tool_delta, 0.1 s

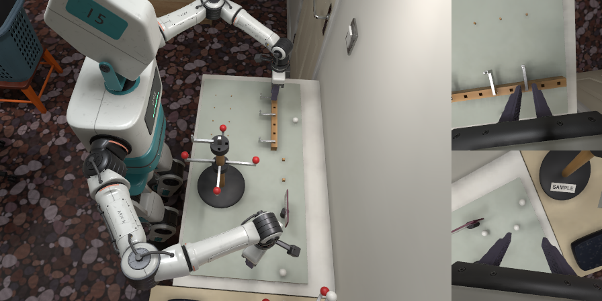R 96 1076 254, 0 100 0, -61 0 -79, 76. L 202 1161 941, 0 100 0, 8 0 100, 26. Base. Camera 1235, 0 87 50, 100 0 0

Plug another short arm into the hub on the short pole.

R500500500 L500499515 B500500500
